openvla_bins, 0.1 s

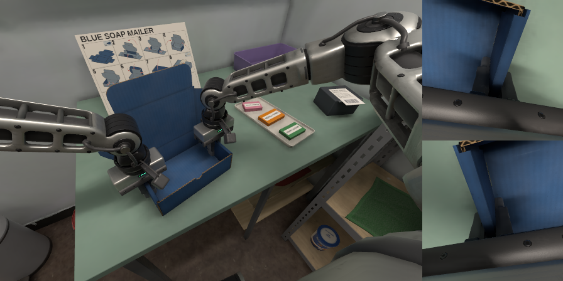R 8 32 572, 0 69 72, -78 45 -44, 9. L -165 134 471, -1 70 72, -78 45 -44, 10. Base. Head -20 46. Camera 450, 0 -70 -71

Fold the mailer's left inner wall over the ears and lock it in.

128 125 125 128 128 128 44 128 125 126 128 128 128 45 128 128 128 128 128
